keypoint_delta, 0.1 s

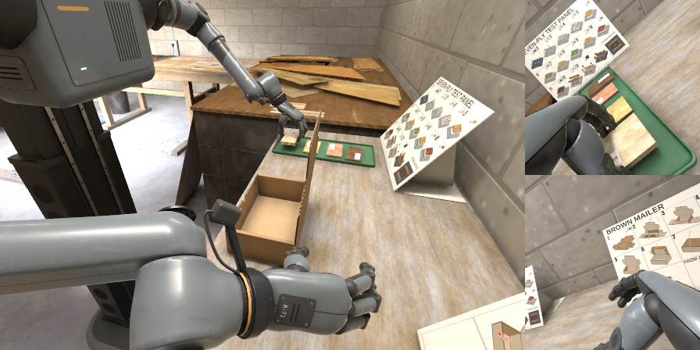R 99 300 235, 42 47 78, 88 0 -47, 70, tips 17 4 124, 28 90 125, 6 90 125, -16 90 121. L 117 408 936, 1 100 0, -95 1 33, 51, tips 16 -9 123, 26 -77 124, 6 -76 125, -13 -41 57. Base. Camera 454, 0 53 85, 100 0 0

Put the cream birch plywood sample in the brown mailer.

R499500499504500498496500503t500500500i500500500m500500500r500500500 L492468473514500495486500504t501485499i500506499m500507499r500499499 B500500500
